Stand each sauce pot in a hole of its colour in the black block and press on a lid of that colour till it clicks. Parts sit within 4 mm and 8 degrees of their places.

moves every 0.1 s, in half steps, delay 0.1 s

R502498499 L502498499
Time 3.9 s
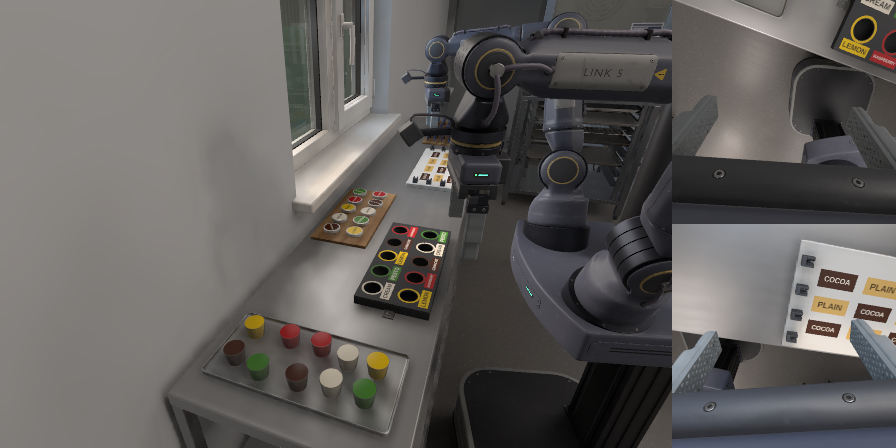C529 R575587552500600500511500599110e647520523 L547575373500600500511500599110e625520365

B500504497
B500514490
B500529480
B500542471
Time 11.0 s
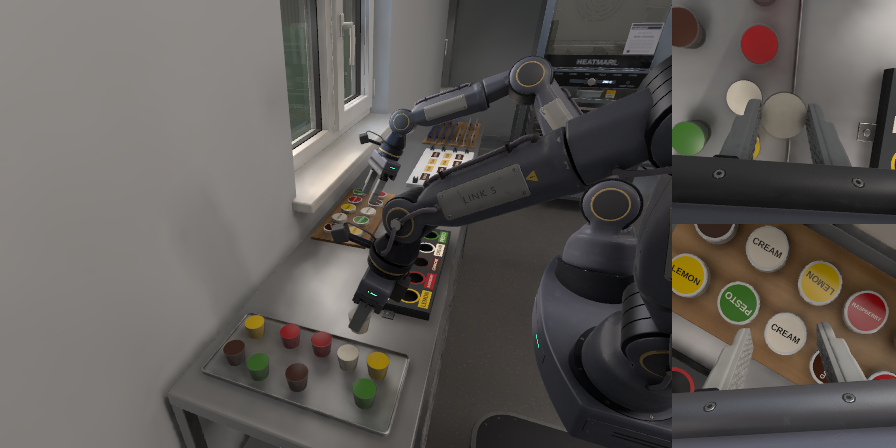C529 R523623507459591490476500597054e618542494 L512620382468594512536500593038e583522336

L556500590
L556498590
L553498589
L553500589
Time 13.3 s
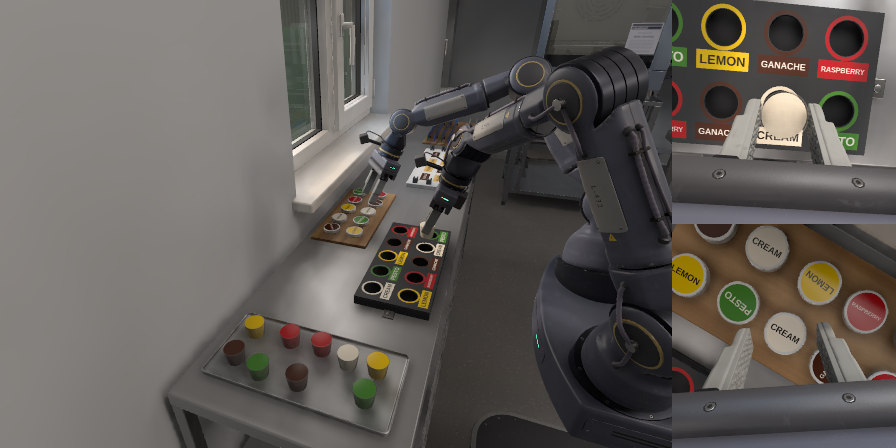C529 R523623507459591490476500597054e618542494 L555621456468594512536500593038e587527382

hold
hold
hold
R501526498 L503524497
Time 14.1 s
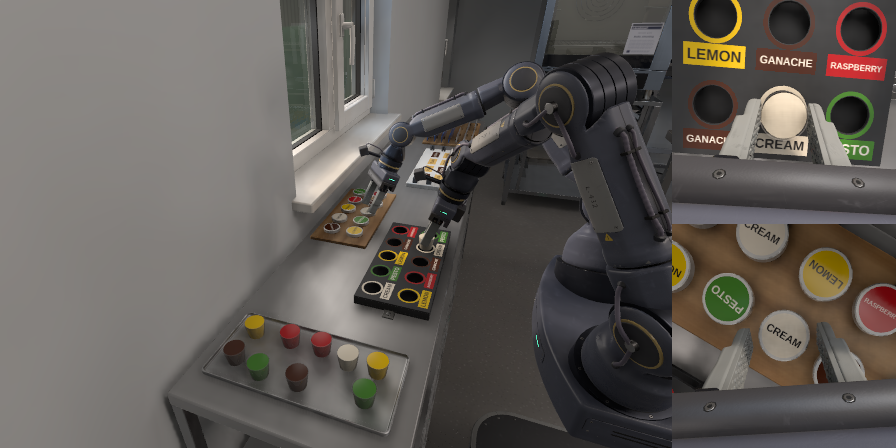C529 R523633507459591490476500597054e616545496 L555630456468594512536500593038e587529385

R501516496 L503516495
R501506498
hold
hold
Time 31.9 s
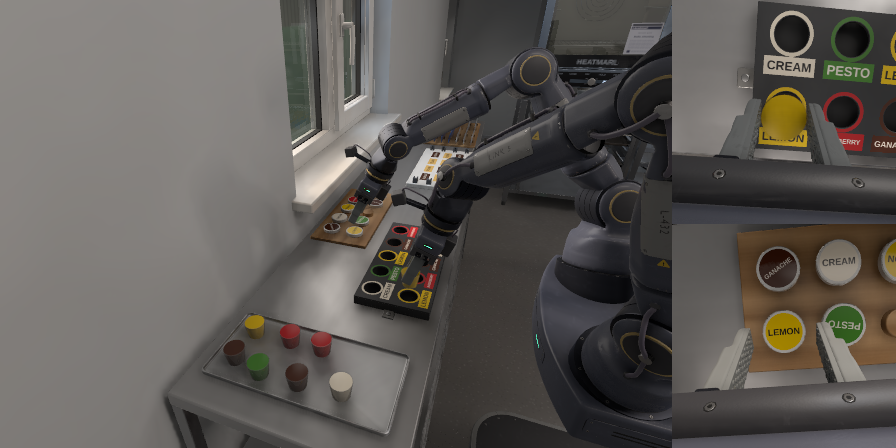C529 R511623478461591515536500593053e604535469 L537621410469594512536500593038e587519348

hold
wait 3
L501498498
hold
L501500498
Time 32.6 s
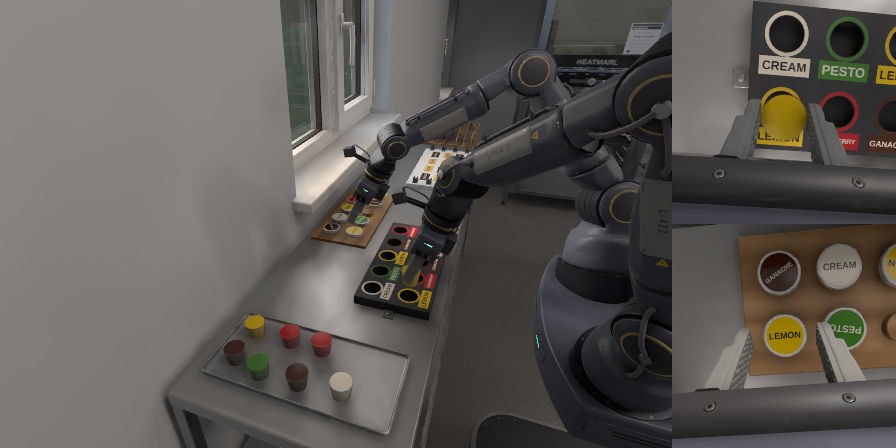C529 R511623478461591515536500593053e605535469 L537620410469594512536500593038e587519347

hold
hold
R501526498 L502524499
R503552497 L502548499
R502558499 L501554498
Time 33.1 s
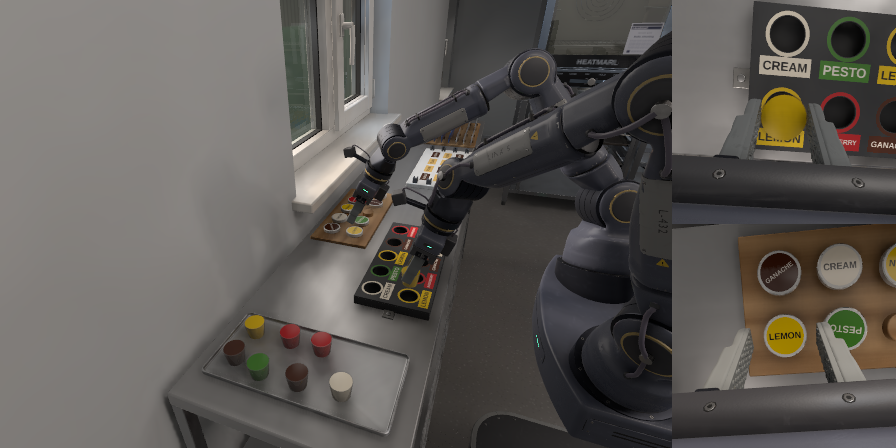C529 R511627478461591515536500593053e602536469 L537624410469594512536500593038e585520351

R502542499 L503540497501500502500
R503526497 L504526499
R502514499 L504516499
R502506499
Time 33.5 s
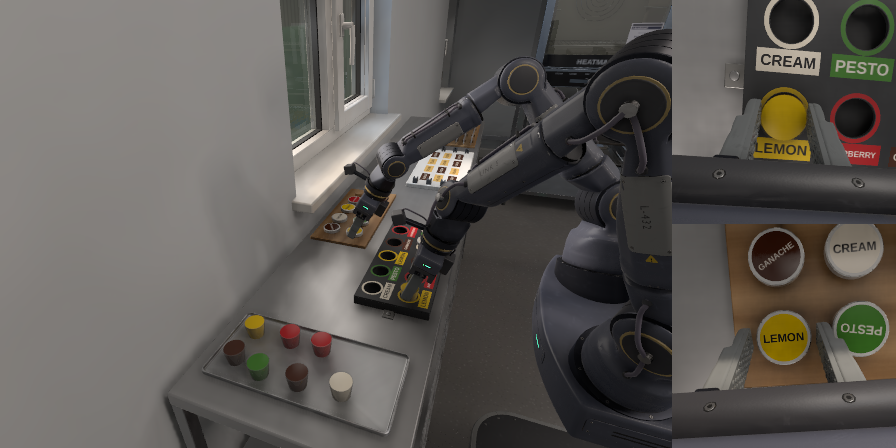C529 R511635478461591515536500593053e600538469 L537632409468594512536500593038e583521355

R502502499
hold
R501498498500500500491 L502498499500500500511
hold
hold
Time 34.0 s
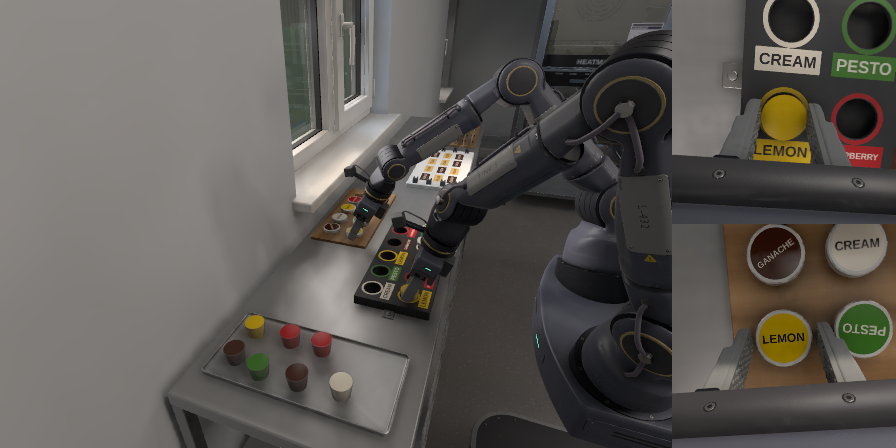C529 R511636478461591515536500593053e599539469 L537633410468594512536500593038e583521355

R502498499
hold
hold
R502496499 L502496499
R502478499501500502497 L502480499
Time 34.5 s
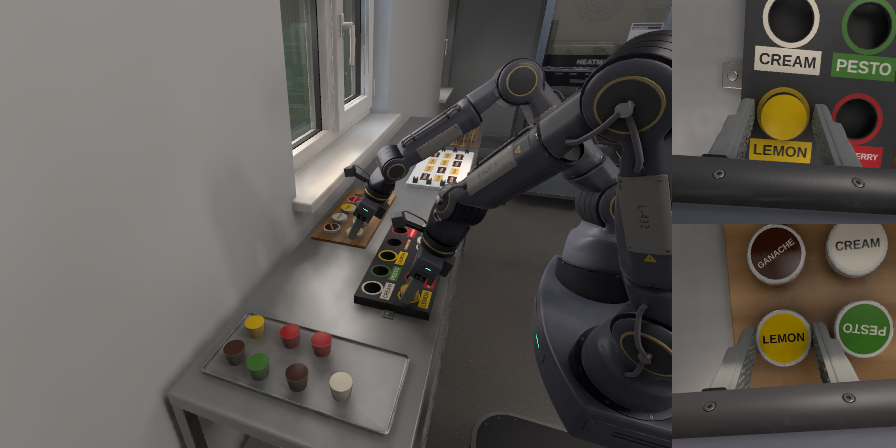C529 R511636478461591515536500593047e599539469 L537633410468594512536500593049e583521355

R503458497 L499460496
R509450481500500500500 L487450485
R516454462 L473454473
R524462439 L453466455
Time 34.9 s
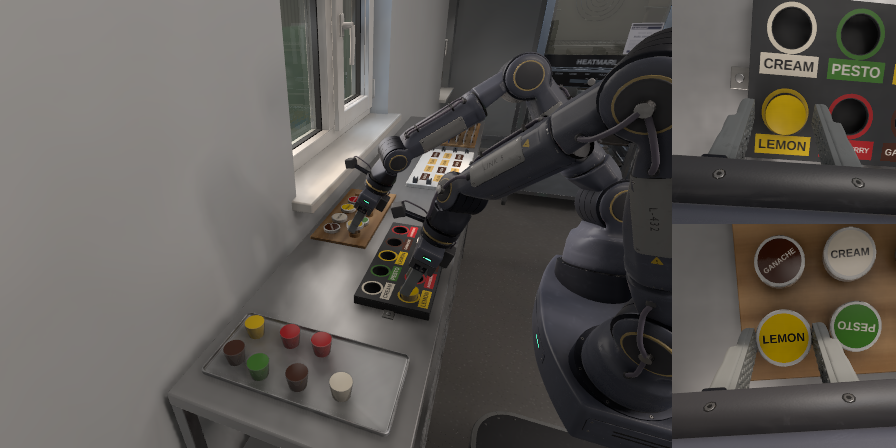C529 R512628475460591515536500593047e604534467 L535625408468594512536500593049e586520347

R530470424 L441478442
R534484411 L432488433
R537494406 L429496429
R539498405 L425498428
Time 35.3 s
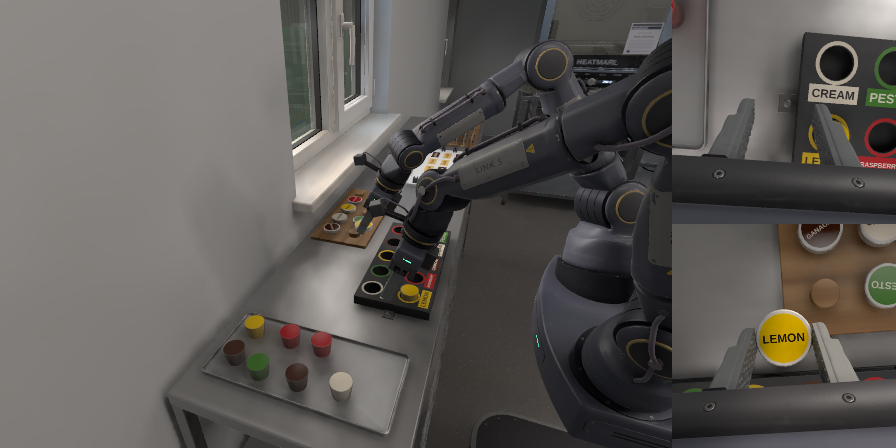C529 R518623459460591515536500593047e609528458 L522621395468594512536500593049e584521340

R540498403 L425498428
R539500405 L427498430
R538500403 L427498428
R537500408e508494458 L429498429
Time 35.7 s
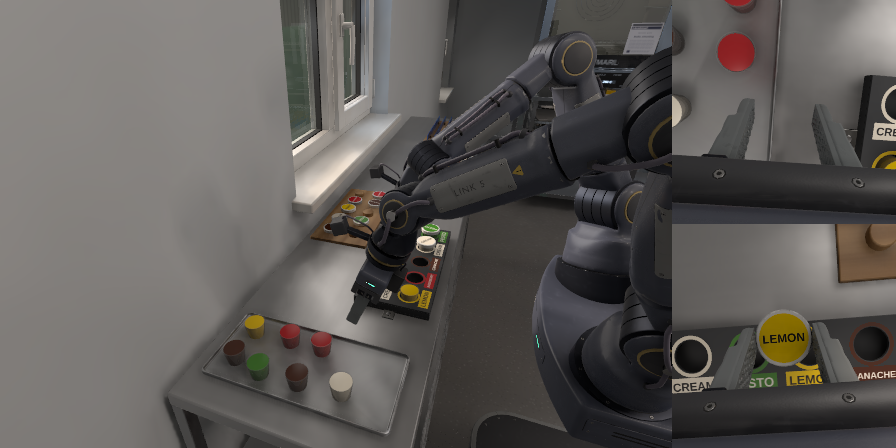C529 R525623440460591515536500593047e611525449 L507621382468594513536500593049e580523337

R539498405e508494458 L427498430
R536498410 L431498435
R535498415 L433498436
R528500433 L449498448
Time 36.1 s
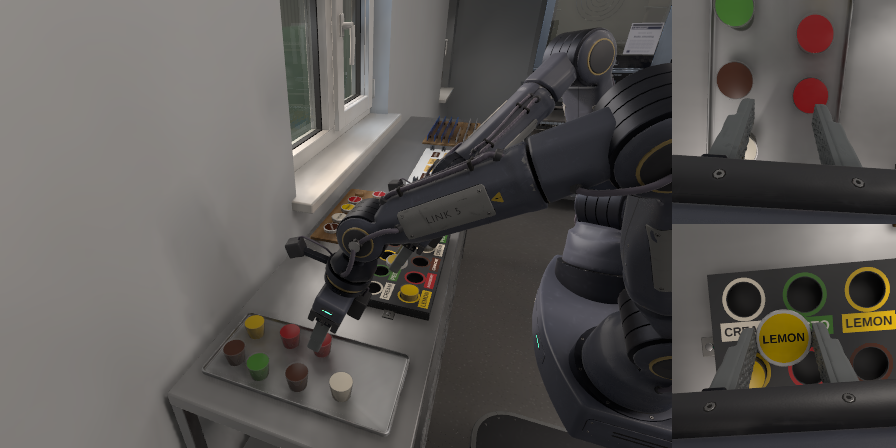C529 R534623418460591515536500593047e614523437 L490621365468594513536500593049e572528333

R521500452 L465498465
R514498477 L483498484
hold
R502498501
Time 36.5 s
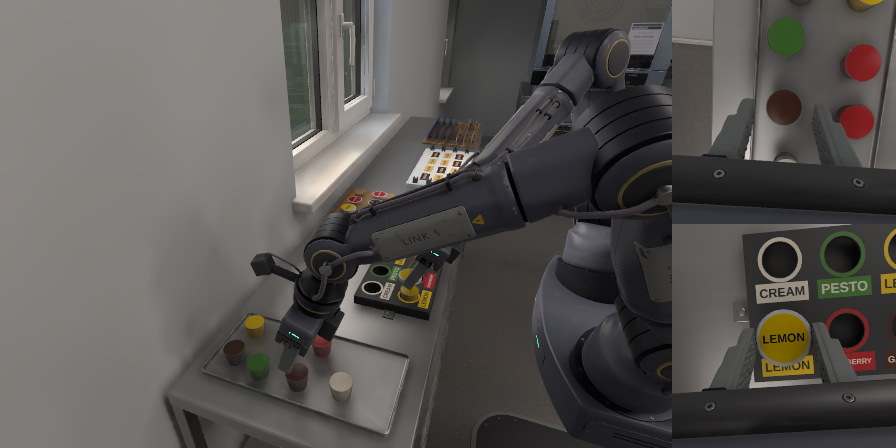C529 R537623409461591515536500593047e615523434 L483621358468594513536500593049e569530332

hold
hold
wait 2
R501498504 L503496503
hold
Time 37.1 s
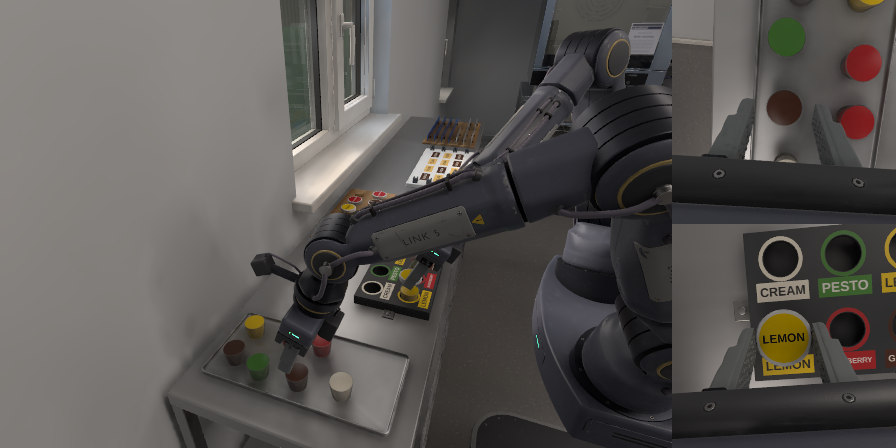C529 R537623409461591515536500593047e615523434 L483621358468594513536500593049e569530332

hold
hold
R504516499 L502526501
R504534499 L501550504
R504538501 L501556502
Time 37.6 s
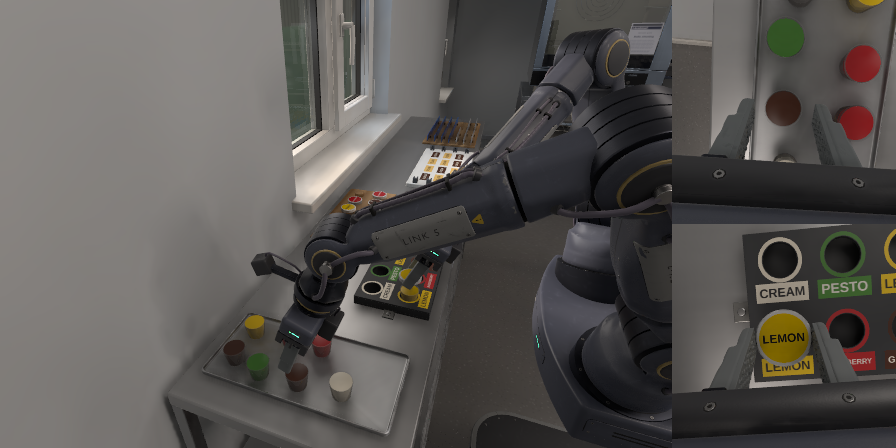C529 R537625409461591515536500593047e613524432 L483624359468594512536500593049e567532332

R504528501 L502542501
R504516501 L504524501
R502510501 L503514503
L501506502
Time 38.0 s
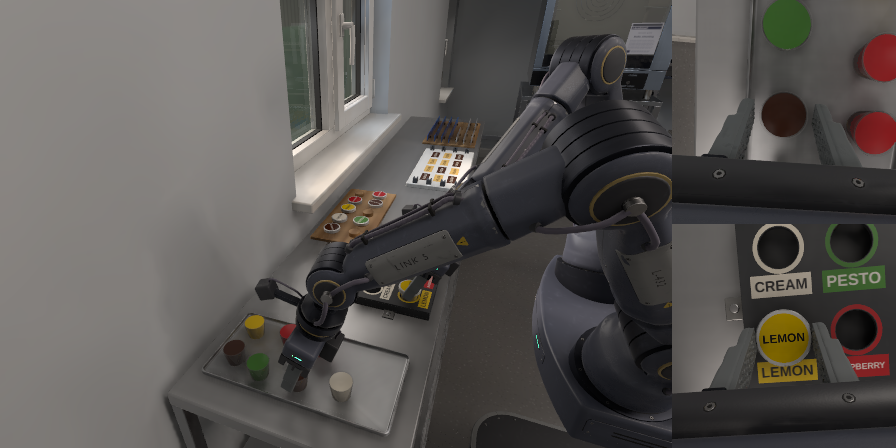C529 R538630409461591515536500593047e612525430 L483632359468594512536500593049e564533333

hold
R502500501
R502500501500500500507 L502498501500500500487
hold
hold
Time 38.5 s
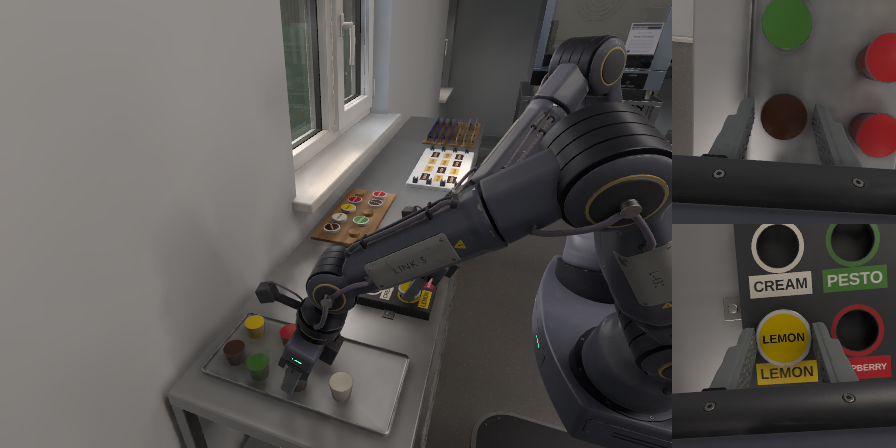C529 R537631409461591515536500593047e611526430 L483633359468594513536500593049e564534333

hold
R502496499 L502492501
R502478499 L502472501
R501460502 L505450503500500500497
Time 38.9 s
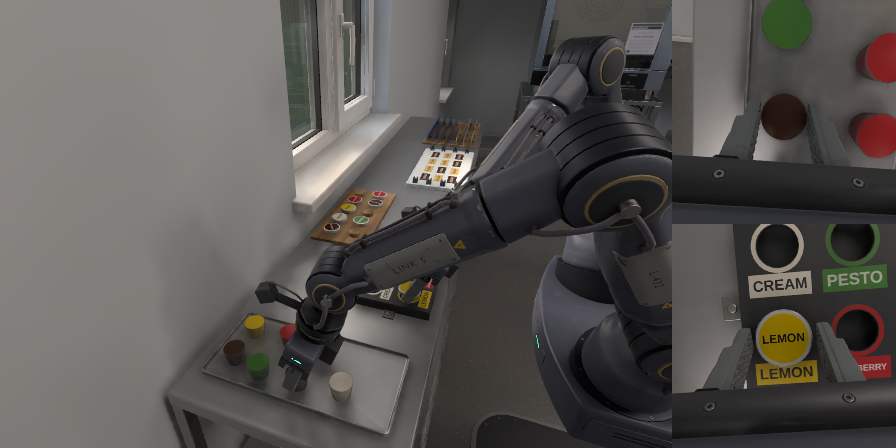C529 R537631409461591515536500593054e612525431 L483633359468594512536500593038e564533333

R496456516 L509444508
R488466531 L513452515
R476482547 L527466534
R470494559 L546478555
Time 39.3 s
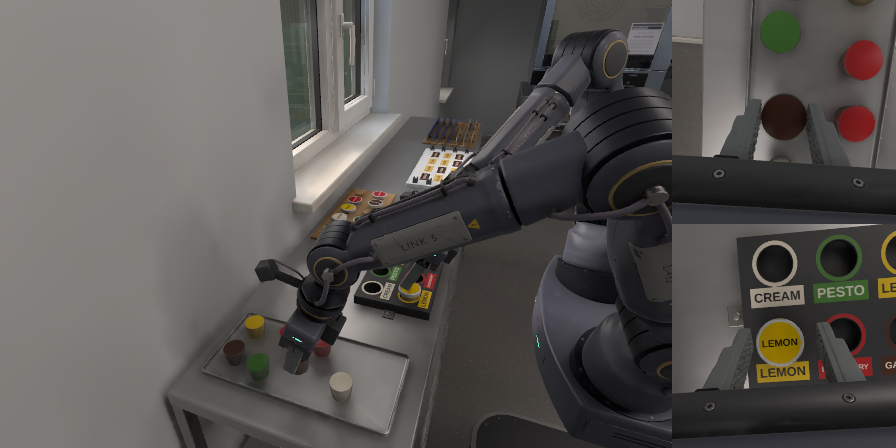C529 R535623413461591515536500593054e614524437 L484622361468594513536500593038e570529333

R467498566 L561490572
R463498572 L568496580
R463498572 L568498580e520486519
R463500572 L568498582
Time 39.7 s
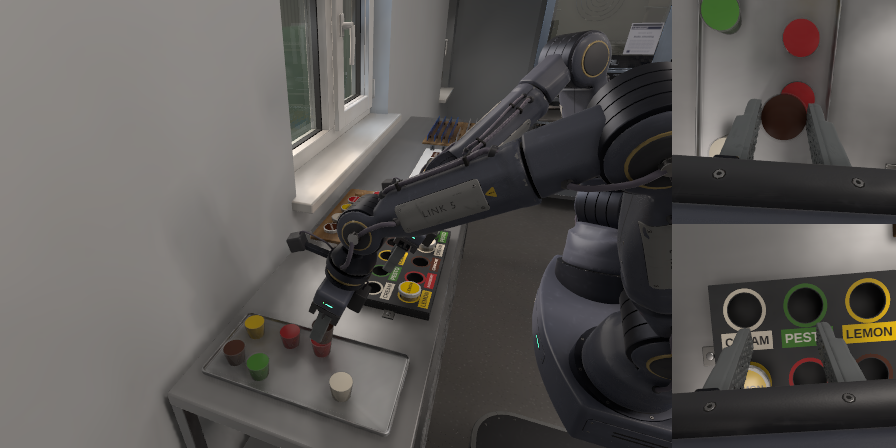C529 R527623428461591515536500593054e610526444 L497621377468594512536500593038e576525337

R463498572 L569498584
R461498572 L569498584
R463500572 L568498582
R463500572 L568500580
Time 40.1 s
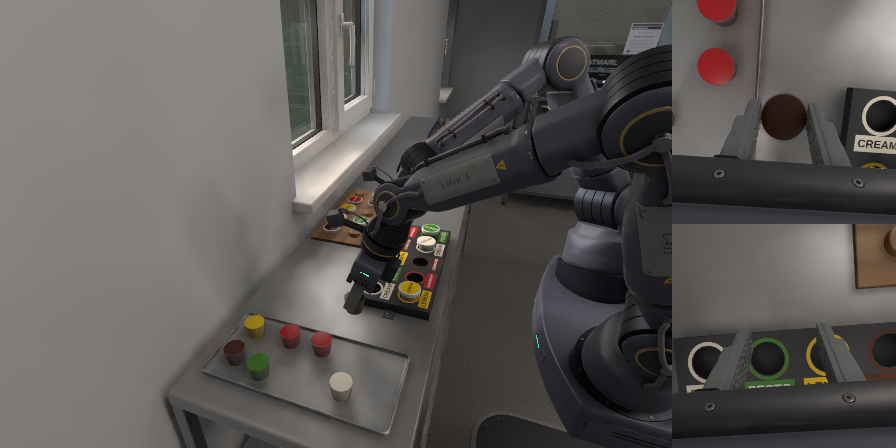C529 R519623441461591515536500593054e607528450 L509620392468594512536500593038e579523342

R461498572 L571500583
R461498572 L569498584
R462498570 L568498580
R463498572 L570498581
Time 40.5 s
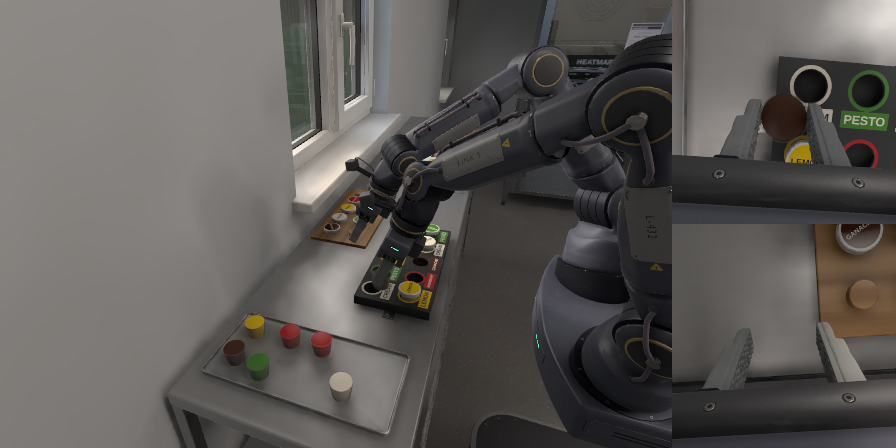C529 R511623457461591515536500593054e602532458 L523620410468594512536500593038e581522350

R464498569 L568500580
R463498572 L568498582
R464500567 L565498579
R465498565 L561498574
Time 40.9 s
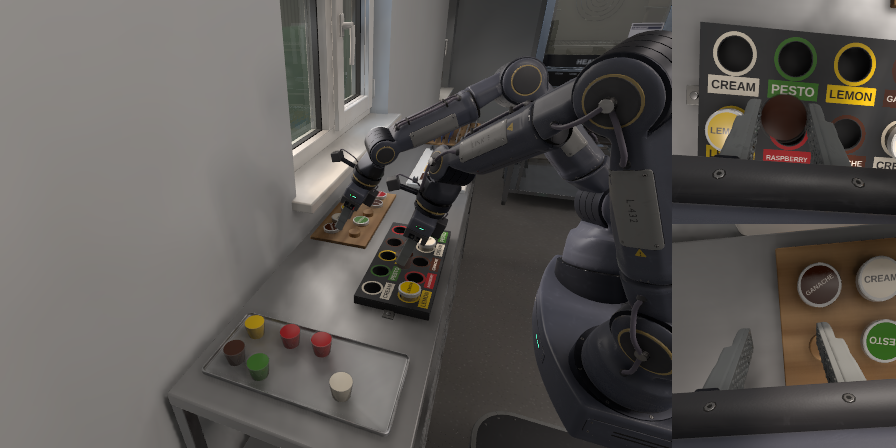C529 R502623472461591515536500593054e598539465 L538620427468594512536500593038e584521361

R472498548 L548498557
R481498535 L537498539
R491498517 L521500521
hold
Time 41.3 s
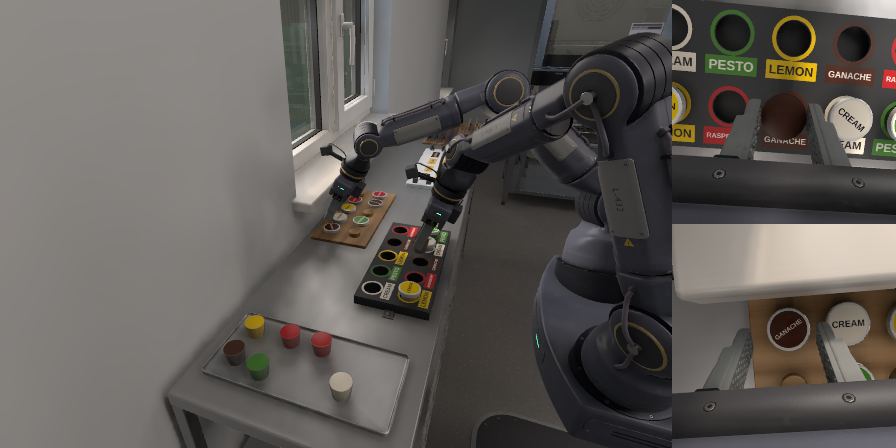C529 R496623484461591515536500593054e593545470 L549620441468594512536500593038e588522371

hold
hold
hold
hold
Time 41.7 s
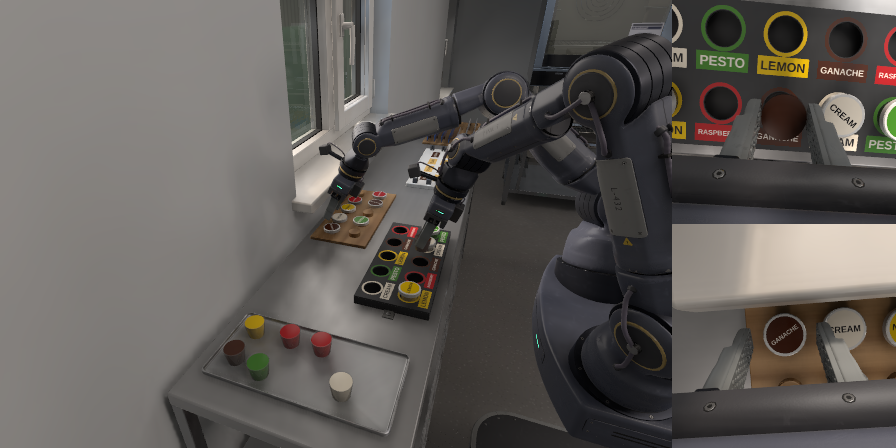C529 R496623484461591515536500593054e593545470 L549621441468594512536500593038e588522371

L499498496
R501498496
hold
hold
hold
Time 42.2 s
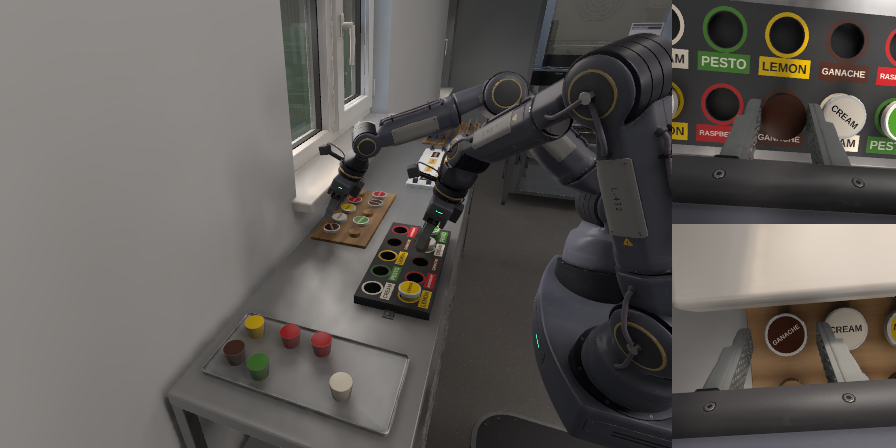C529 R495623484461591515536500593054e593545470 L549621441468594512536500593038e587522371

R504524499 L503526497
R502550499 L503550497
R502556499 L503552497
R502542499 L501538498
